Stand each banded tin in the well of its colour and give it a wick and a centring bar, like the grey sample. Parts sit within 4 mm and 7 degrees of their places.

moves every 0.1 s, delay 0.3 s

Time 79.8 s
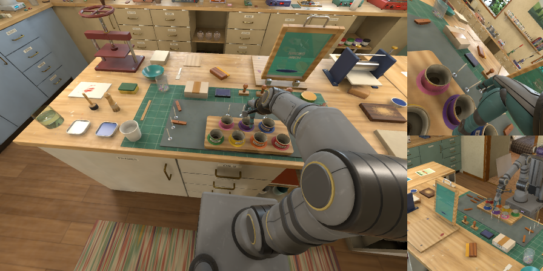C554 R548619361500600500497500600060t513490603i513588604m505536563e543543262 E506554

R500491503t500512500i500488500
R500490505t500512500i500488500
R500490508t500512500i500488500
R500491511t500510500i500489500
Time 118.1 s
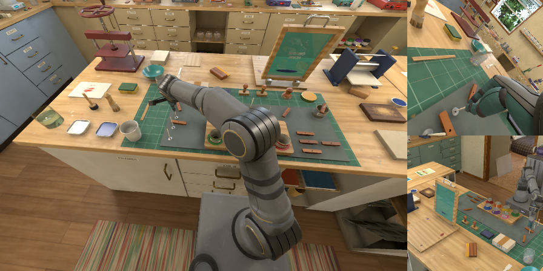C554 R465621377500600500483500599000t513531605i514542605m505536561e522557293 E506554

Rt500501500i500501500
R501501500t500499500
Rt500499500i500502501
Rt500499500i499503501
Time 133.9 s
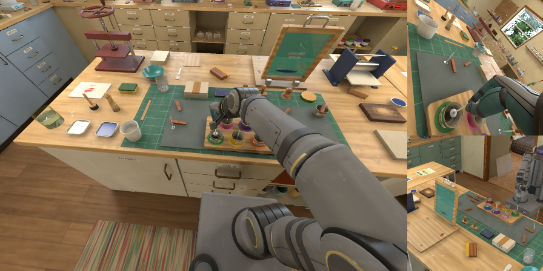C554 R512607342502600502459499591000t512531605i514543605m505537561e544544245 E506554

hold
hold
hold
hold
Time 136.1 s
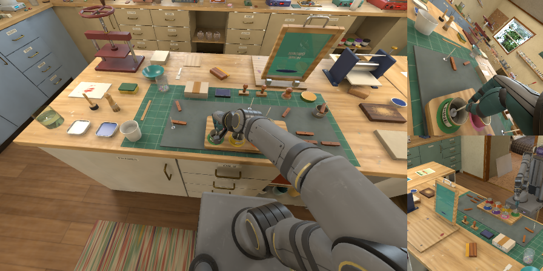C554 R513615342497599514459486590000t512531605i514543605m505537561e546545242 E506554

R500503500
hold
hold
hold
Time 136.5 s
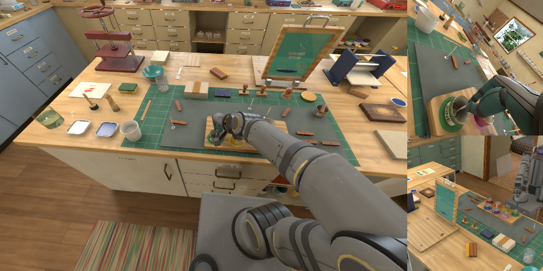C554 R513618342497599514459486590000t512531605i514543605m505537561e546545244 E506554

R501499501t501502500m500500499
Rt500501500i500501500m500500499
Rt500499500m500500501
Ri500502501m500500501
R501498500t500498500i499503501
R501496500t500498500i499504501
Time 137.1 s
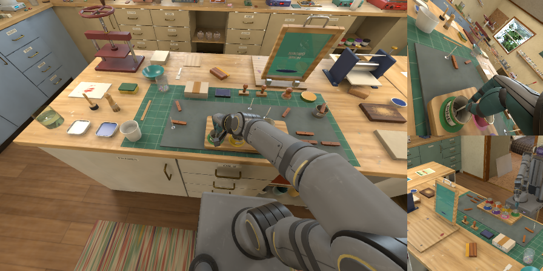C554 R513618342497599514459486590000t513530605i514543605m505537561e546545244 E506554

R501489500t500495500i499507500
R499481501t500495500i499509500
R493470504t500497499i499507499
R484463507
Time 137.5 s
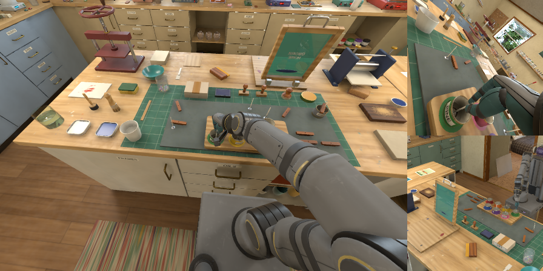C554 R513617342497599514459486590000t512528605i514545606m505537562e546545243 E506554

R468468513498500500500m500500501
R454478519496500499500
R444490523495500499500t500501500
R440497525494500499500
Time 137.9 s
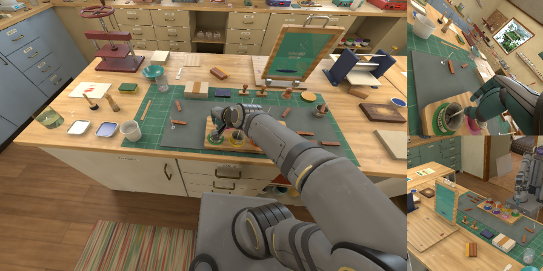C554 R510609343497599514459486590008t512524604i513552606m505537562e545545241 E506554

R439503525495500500500
R440507524495500500500
R442512523495499500500
R446515521495499500500e482514555
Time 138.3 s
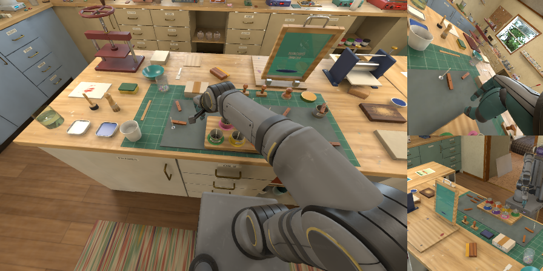C554 R493603350499600508459492591008t512525604i513553605m506537563e540543253 E506554

R455520518
R465522514499500500500
R479521508
R490517504
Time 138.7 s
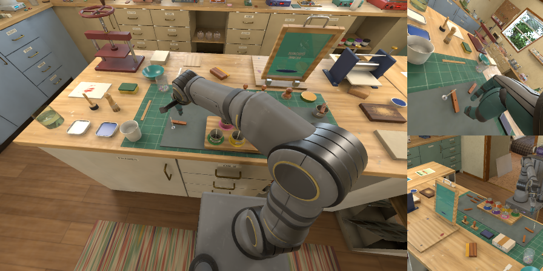C554 R473606357500600501459499591007t512525604i513553605m506537563e535545274 E506554

R498511501
hold
hold
hold
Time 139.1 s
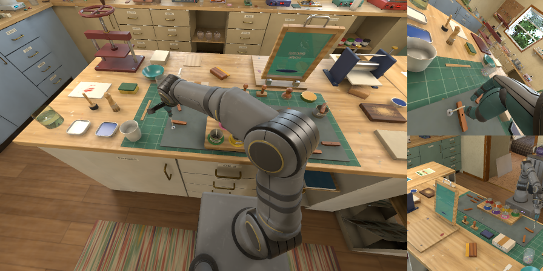C555 R464613360500600500458500591007t512525604i513553605m506537563e531548283 E506554

hold
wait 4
R502504500
R503508500
R503514500499500500500
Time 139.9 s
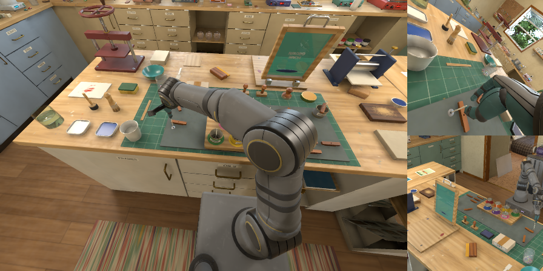C554 R463615361500600500459500591007t512525604i513553605m506537563e530549283 E506554

R502517500
R501515500
R501511501
R501506501
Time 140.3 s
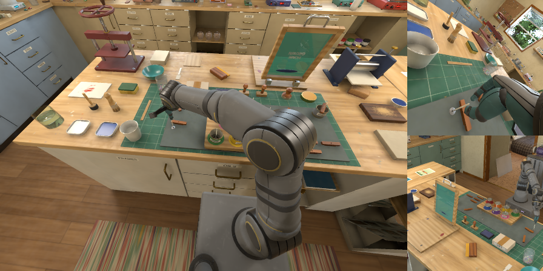C554 R464618361500600500459500591007t512525604i513553605m506537563e530549283 E506554

hold
hold
hold
hold
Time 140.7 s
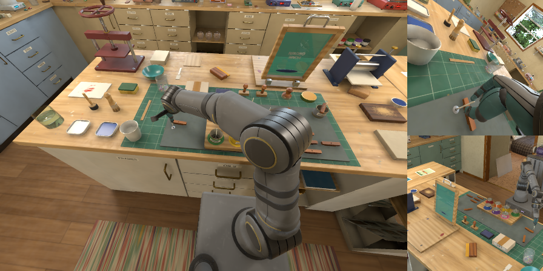C554 R464622361500600500459500591007t512525604i513553605m506537563e529550285 E506554

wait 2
R502499500
R503499500t500501500i500497500
Rt500504500i500495500
Ri500495500
Ri501494500
Rt500503500i501494500
Rt500503500i501494499
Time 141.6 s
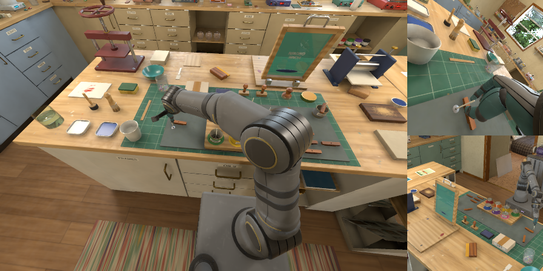C554 R464622361500600500459500591005t512526604i513551606m506537563e529550284 E506554

Rt500503500
Rt500504500
Rt501500500m500500499
Rt500499500
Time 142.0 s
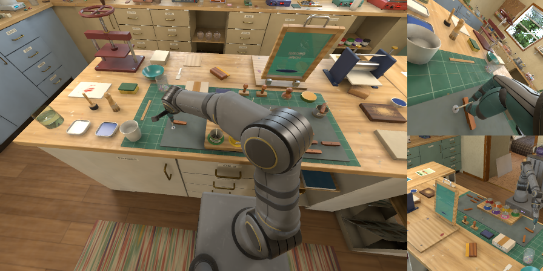C554 R464622361500600500459500591000t513530604i514545606m505537563e529550284 E506554

hold
Rt500501500m500500499
hold
Ri500499500
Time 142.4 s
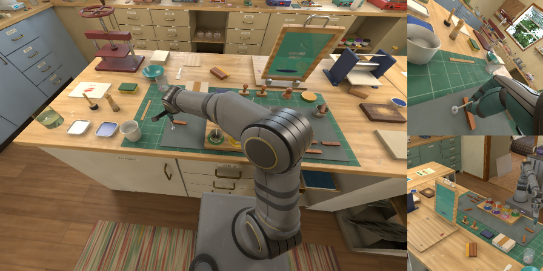C554 R464622361500600500459500591000t513531605i514543605m506537562e529550284 E506554

hold
R501499500
R501498500i500499500
R501497500
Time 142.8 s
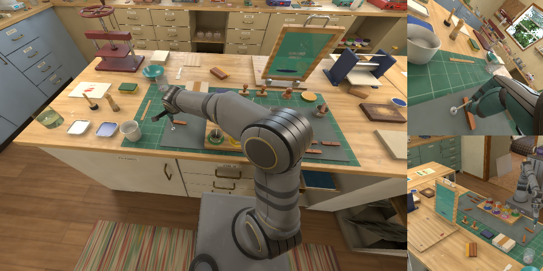C554 R464622361500600500459500591000t513531605i514543605m506537561e529550284 E506554

Ri500499500
Rt500501500i500498500
hold
hold
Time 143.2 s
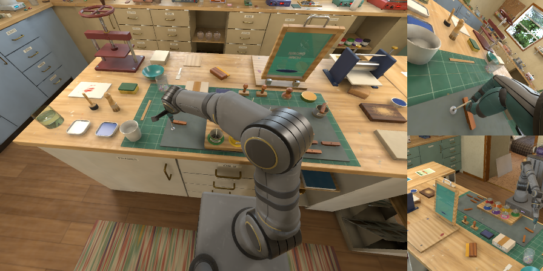C554 R464622361500600500459500591000t513531605i514542605m506537561e529550284 E506554

R501500500
R501502500
Rt500499500i500502501
Rt500496500i499508501m500500501
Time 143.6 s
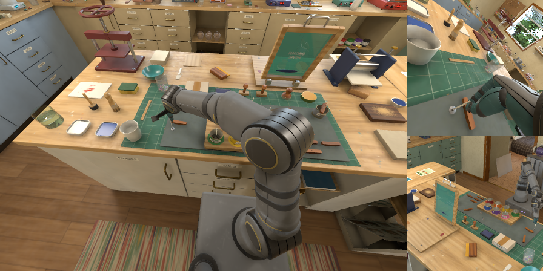C554 R464621361500600500459500591000t513532605i514541605m506537561e529550284 E506554

Rt500493500i499512501
Ri499511500
Ri499507499
hold
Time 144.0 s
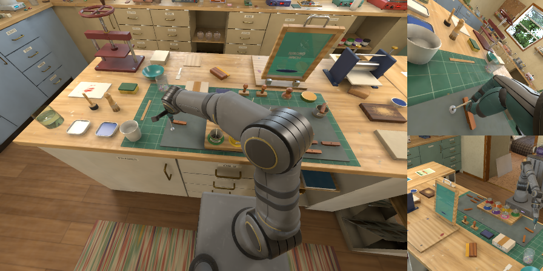C554 R464622361500600500459500591000t513531605i514544606m506537561e529550284 E506554

hold
hold
hold
hold
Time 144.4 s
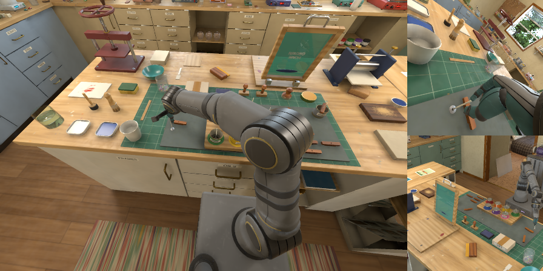C554 R464622361500600500459500591008t513525605i513554605m506537562e529550284 E506554

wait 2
R501491500
R501484500
R501479500
R501482500
R501488501
R501494501
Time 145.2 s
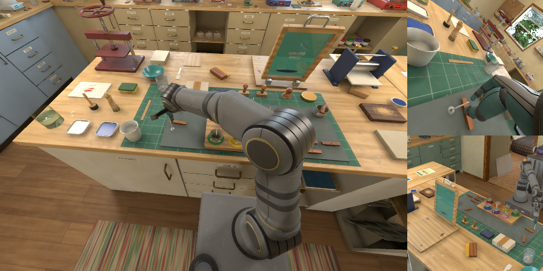C554 R464619361500600500459500591008t513525605i513554605m506537562e529550284 E506554

hold
R501499500
hold
R501500500
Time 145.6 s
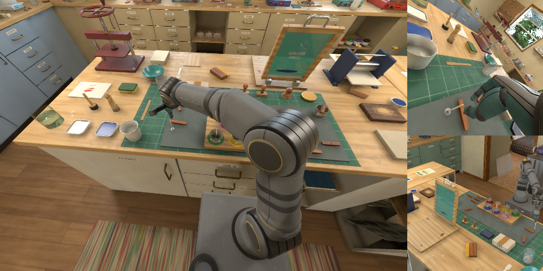C554 R464615361500600500459500591008t513525605i513554605m506537562e530549283 E506554

R500505498
R499511496
R498515495
R498515495
R499513497501500500500
R500510499
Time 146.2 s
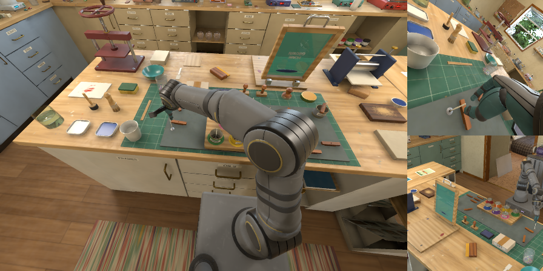C554 R464617360500600500459500591008t513525605i513554605m506537562e530549283 E506554

R500506500
hold
hold
hold
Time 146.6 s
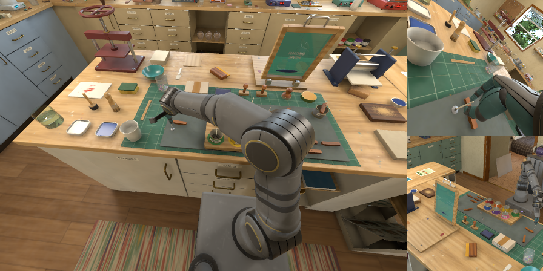C554 R463622359500600501459500591008t513525605i513554605m506537562e529550283 E506554

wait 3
R502499500
R503499500t500504500i501497500
Rt500506500i501495500
Rt500506500i501495500
Rt500505500i500494500
Rt500505500i500495500
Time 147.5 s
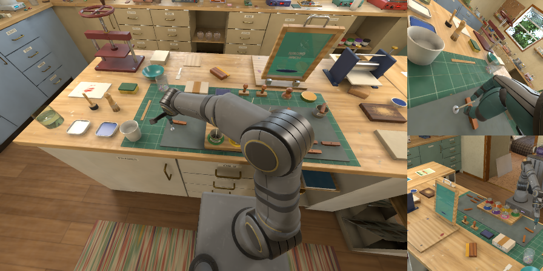C554 R463622359500600501459500591007t513526605i513553605m506537562e529550283 E506554

Rt499505500i500494500
Rt500502499i501497499
hold
Rm500500499
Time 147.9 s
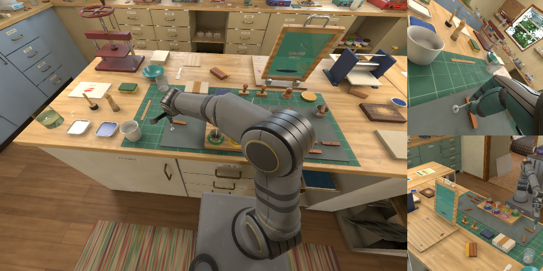C554 R463622359500600501459500591000t513532605i513547606m506537562e529549283 E506554

Ri500499500
hold
hold
R501499500i500498499
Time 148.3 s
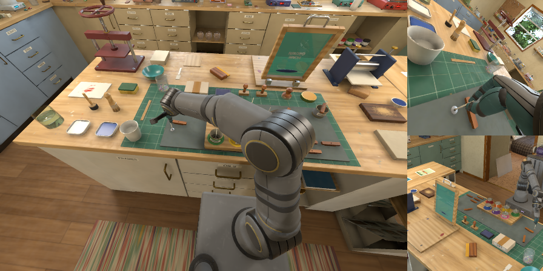C554 R463622359500600501459500591000t513533604i514545605m506537562e529549283 E506554

R501498500
R501497500
hold
R501498500
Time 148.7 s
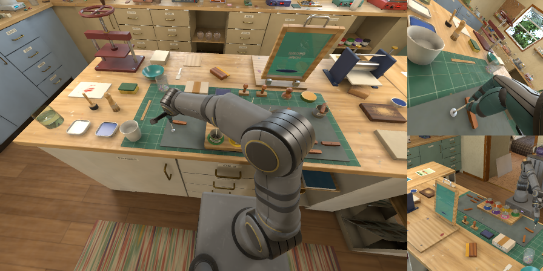C554 R463622359500600501459500591000t513533604i514546606m506537561e529549283 E506554

hold
hold
R501501500
R501502500i500499500
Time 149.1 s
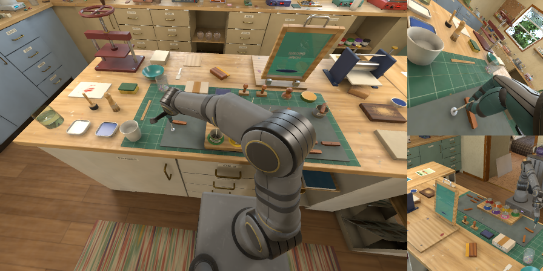C554 R463621359500600501459500591000t513533604i514546605m506537561e529549283 E506554

Rt500501500
Rt500499500i500501500
Rt500498500
Rt500498500i500502500
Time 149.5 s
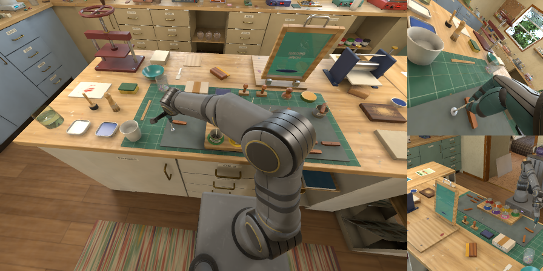C554 R463622359500600501459500591000t513533604i514546606m506537561e529549283 E506554

Rt500497500i500503500
Rt500494500i499507500
Rm500500501
hold
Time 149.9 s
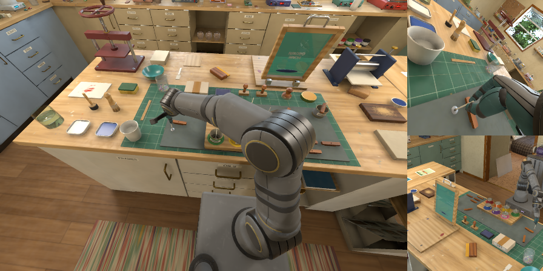C554 R463622359500600501459500591000t513531604i514547606m506537561e529549283 E506554

hold
hold
hold
hold
